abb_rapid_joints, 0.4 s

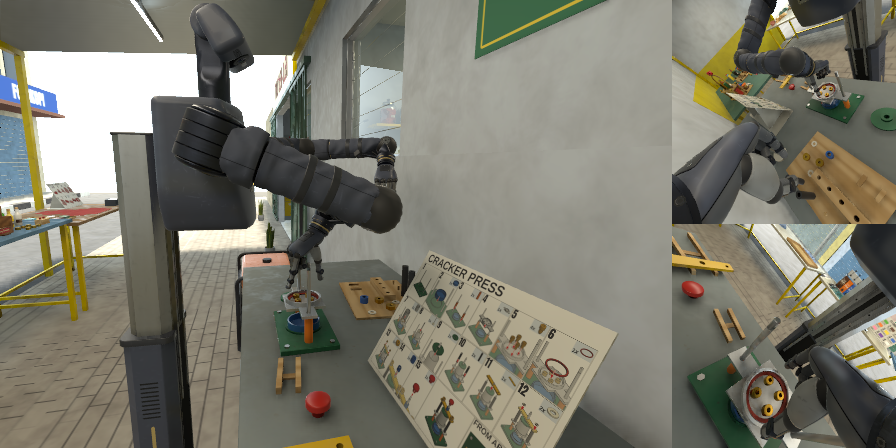R joints 69 4 -97 101 -78 95 73, 258 30 151, 0 4 -100, -90 -43 -2, 61, tips 15 -5 125, 15 97 126, 6 45 64, -10 41 57, -22 41 51. L joints 93 49 -90 74 128 -89 -84, 541 251 332, 0 0 -100, 35 94 0, 16, tips 15 -25 124, 15 -69 125, 6 -44 74, -10 -40 66, -21 -39 59. Torso joints 849. Base. Camera 162 -871 466, 20 97 -17, 98 -20 1
T_ROB_R: MoveAbsJ [68.7,3.8,-97.2,100.9,-77.6,94.8,73.2], vmax, fine, tool0;
T_ROB_R: g_MoveTo 60.6;
T_ROB_R: Set_thumb [14.9,-5.0,124.7];
T_ROB_R: Set_index [15.2,96.7,126.4];
T_ROB_R: Set_middle [6.0,44.5,64.0];
T_ROB_R: Set_ring [-9.8,41.2,57.0];
T_ROB_R: Set_little [-22.0,41.1,51.0];
T_ROB_L: MoveAbsJ [92.9,48.6,-89.8,74.2,127.9,-89.1,-83.9], vmax, fine, tool0;
T_ROB_L: g_MoveTo 15.9;
T_ROB_L: Set_thumb [15.2,-25.2,124.3];
T_ROB_L: Set_index [15.3,-68.5,125.5];
T_ROB_L: Set_middle [6.5,-43.6,74.3];
T_ROB_L: Set_ring [-9.5,-40.3,66.4];
T_ROB_L: Set_little [-21.5,-39.4,59.4];
Set_torso [849.4];
Set_base [0.0,0.0,0.0];

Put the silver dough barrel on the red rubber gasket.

T_ROB_R: MoveAbsJ [76.6,4.9,-93.0,104.3,-69.2,99.4,73.0], vmax, fine, tool0;
T_ROB_R: g_MoveTo 64.9;
T_ROB_R: Set_thumb [14.9,-7.3,124.7];
T_ROB_R: Set_index [15.2,100.1,125.3];
T_ROB_R: Set_middle [6.0,44.1,73.6];
T_ROB_R: Set_ring [-9.7,39.6,63.4];
T_ROB_R: Set_little [-20.9,39.4,56.6];
T_ROB_L: MoveAbsJ [92.8,48.5,-89.8,74.2,127.9,-89.0,-83.9], vmax, fine, tool0;
T_ROB_L: g_MoveTo 15.8;
T_ROB_L: Set_thumb [15.4,-25.1,124.4];
T_ROB_L: Set_index [15.2,-68.7,125.4];
T_ROB_L: Set_middle [6.4,-43.6,74.4];
T_ROB_L: Set_ring [-9.5,-40.4,66.5];
T_ROB_L: Set_little [-21.2,-39.5,59.1];
